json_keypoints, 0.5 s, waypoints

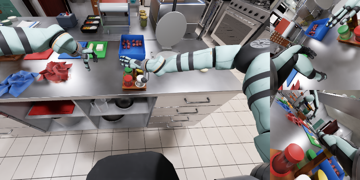R 593 -26 956, 33 32 -89, 62 64 46, 24, tips 46 87 63, 22 118 85, 4 128 85. L 591 171 1013, 0 0 -100, -94 34 0, 60, tips 13 -3 104, 18 -76 105, 4 -75 105. Base. Head -6 46. Camera 131 -6 1368, 61 -7 -79, -10 -100 1
{"right": {"points": [553.3, -64.6, 1062.1, 579.3, -39.9, 945.5, 606.3, -12.2, 965.6], "thumb": [46.2, 87.1, 62.7], "index": [21.8, 118.1, 84.6], "middle": [3.6, 128.5, 85.2]}, "left": {"points": [591.3, 171.4, 1132.6, 553.3, 184.8, 1012.7, 628.9, 157.5, 1012.6], "thumb": [12.7, -2.7, 104.4], "index": [18.2, -75.9, 105.2], "middle": [3.7, -75.4, 105.1]}, "base": [0.0, 0.0, 0.000], "head": [-0.098, 0.798]}

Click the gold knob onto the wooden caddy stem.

{"right": {"points": [553.1, -67.7, 1047.1, 579.9, -39.3, 931.6, 606.7, -12.3, 952.6], "thumb": [47.1, 87.1, 62.7], "index": [22.2, 120.0, 81.7]}, "left": {"points": [592.7, 170.5, 1131.8, 554.9, 184.4, 1011.8, 630.4, 156.7, 1011.8], "thumb": [13.1, -2.6, 104.3], "index": [18.1, -76.0, 105.2], "middle": [3.7, -75.5, 105.0]}, "base": [-0.1, 0.0, 0.000], "head": [-0.095, 0.798]}
